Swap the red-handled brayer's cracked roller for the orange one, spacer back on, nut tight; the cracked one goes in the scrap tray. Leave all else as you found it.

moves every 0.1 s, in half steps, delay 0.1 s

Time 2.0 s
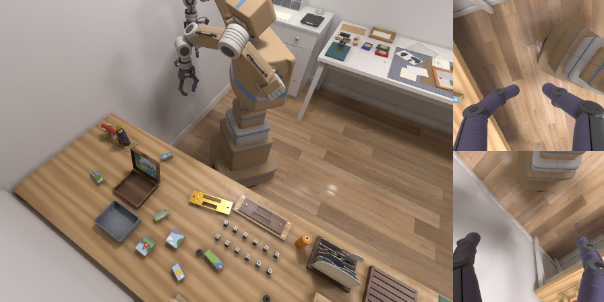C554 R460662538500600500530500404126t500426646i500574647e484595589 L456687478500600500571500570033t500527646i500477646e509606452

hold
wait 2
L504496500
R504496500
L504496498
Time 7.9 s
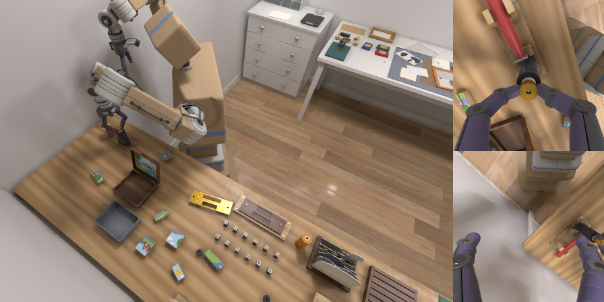C554 R387661485500600500516500401126t500426646i500574647e417595533 L376700426500600500580500561017t500517645i500484645e418611390

L502496500500472500500
L502496500500456500500
L502496498500440500500
L502496498500420500500
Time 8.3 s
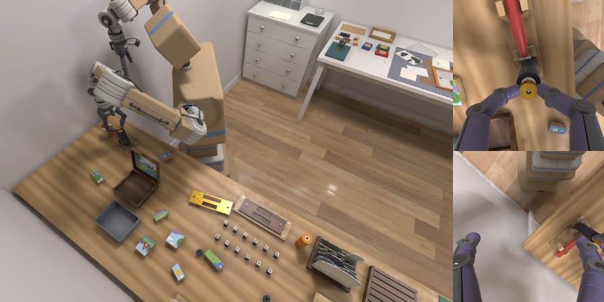C554 R387661485500600500516500401126t500426646i500574647e417595533 L376700426500600500556500583017t500517645i500484645e417612389

L502496500500400502500
L502496500500392502500
L504496500500394500500
L504496500500390500500
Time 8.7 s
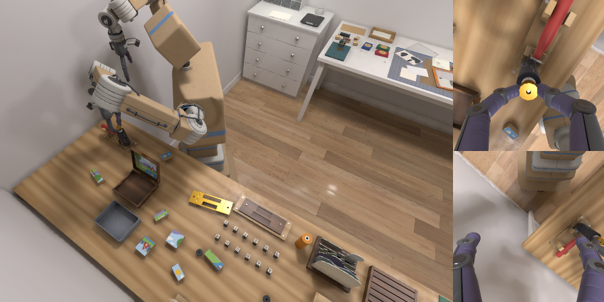C554 R387661485500600500516500401126t500426646i500574647e417595533 L376700426500600500493500600017t500517645i500484645e415615387

L502496500500394500500e494508499
L502496500500392500500
L504496500500392502500e500500504
L504498500500394502500e502498504
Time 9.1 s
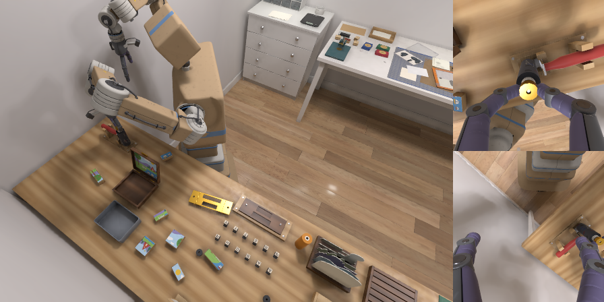C554 R387661485500600500516500401126t500426646i500574647e417595533 L376700426500600500423500564017t500517645i500484645e413618386

L502496500500394500500e502498504
L502496498500392500500
L502496498500390500500e498502502
L502496500500392500500e502496504
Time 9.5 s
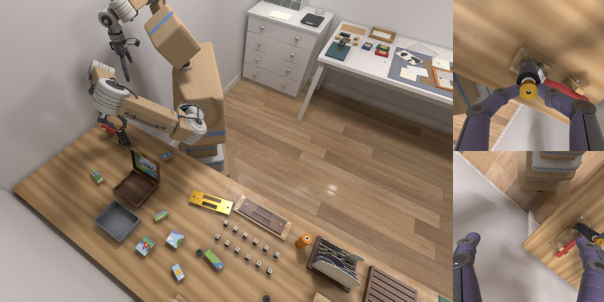C554 R386661485500600500516500401126t500426646i500574647e417595533 L376700426500600500402500480017t500517645i500484645e413617386

L502496500500390500500e500500504
L502496500500394502500e500500502
L502496500500392502500
L502496500500390500500e500500502
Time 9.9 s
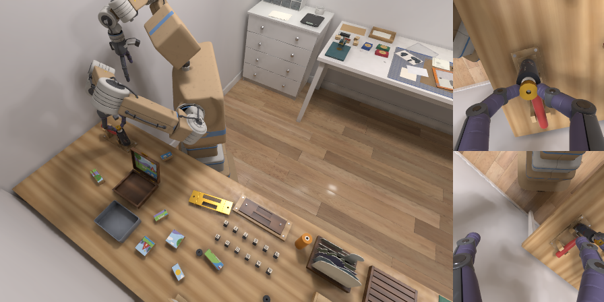C554 R387661485500600500516500401126t500426646i500574647e417595533 L376699426500600500448500415017t500517645i500484645e413617386

L504498500500394500500e502498502
L504496500500394500500e502500502
L502496500500392500500e502500502
L502496498500390502500e500500502
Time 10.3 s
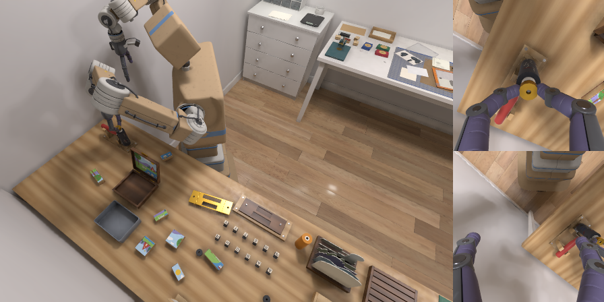C554 R387661485500600500516500401126t500426646i500574647e417595533 L376700426500600500515500401017t500517645i500484645e413617386

L502496498500392502500e498502500
L502496500500392500500e496506500
L502496500502394500500e498502502
L504496500500394500500
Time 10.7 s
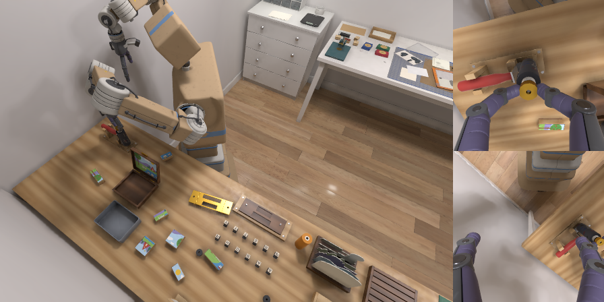C554 R387661485500600500516500401126t500426646i500574647e417595533 L376699426500600500582500442017t500517645i500484645e413617386

L504496498500404500500t500479490i500532484e494508499
L502496500500438502500t500492497i500512496
L502496500500472502500t500501500i500499500
Lt500503500i500497500
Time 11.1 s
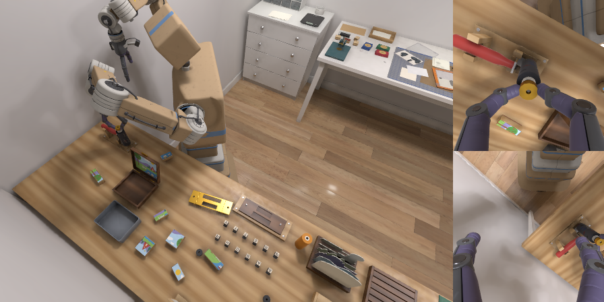C554 R387661485500600500516500401126t500426646i500574647e417595533 L376699426500600500600500496018t500518645i500483646e413618386

Lt500504500i500496500
hold
hold
L504498498500544500500t500502500i500498500
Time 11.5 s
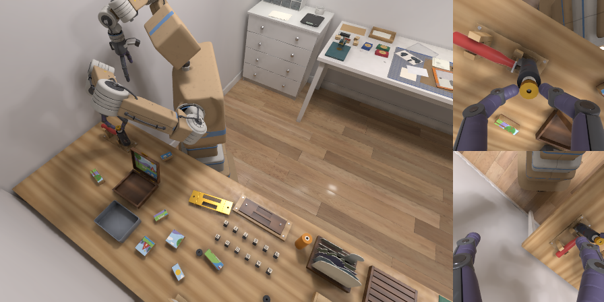C554 R387661485500600500516500401126t500426646i500574647e417595533 L376699426500600500600500497026t500522645i500479646e412618386

L504498498500588500500t500502501i500497501
L502498500500606498500t500502501e511484509
L502498500500606498500t500502501
L502498500500604500500i500498500
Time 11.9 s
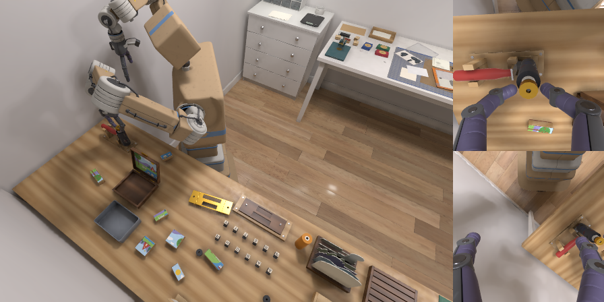C554 R387661485500600500516500401126t500426646i500574647e417595533 L376699426500600500580500440031t500524646i500477646e414616386

L502498500500604500500
L504498500500606500500i500499500e515482514
L502496498500606500500
L502496498500606500500
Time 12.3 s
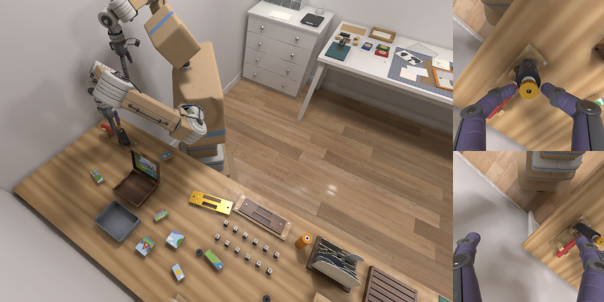C554 R387661485500600500516500401126t500426646i500574647e417595533 L376699426500600500514500401033t500525646i500475646e417612388

L504498500500606500500
L502498500500604500500
L502498498500604500500
L502496498500604500500
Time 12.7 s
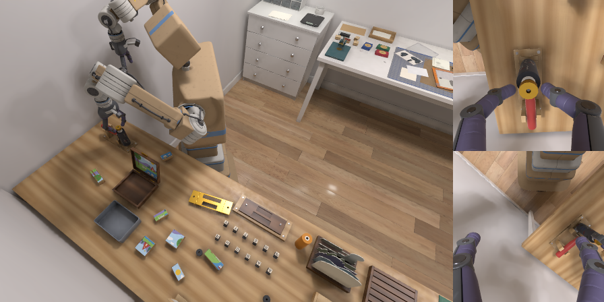C554 R387661485500600500516500401126t500426646i500574647e417595533 L376699426500600500439500421033t500525646i500475646e420609391

L502496500500604500500e503498506
L502498500500606500500e498504502
L502498500500604500500e496504500
L502498500500604500500e496502502
